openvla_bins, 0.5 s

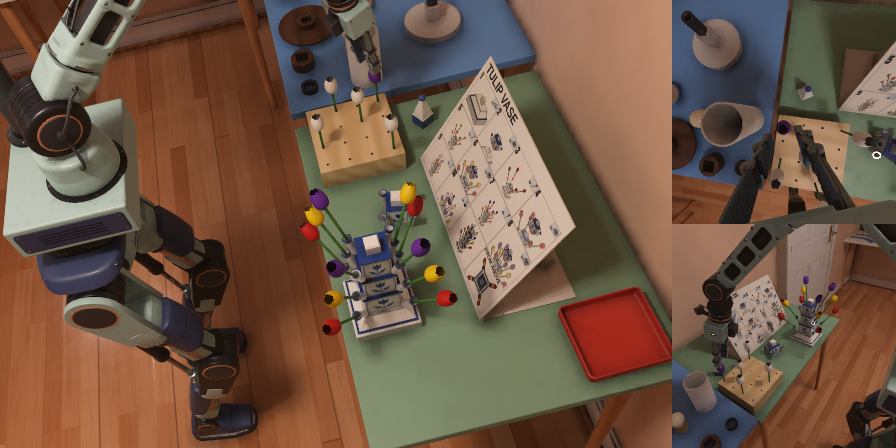R 68 -355 1536, 29 43 85, 56 65 -52, 38. Base. Camera 1212, -13 -56 -82

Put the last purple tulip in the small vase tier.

138 143 157 128 128 128 70 128 128 128
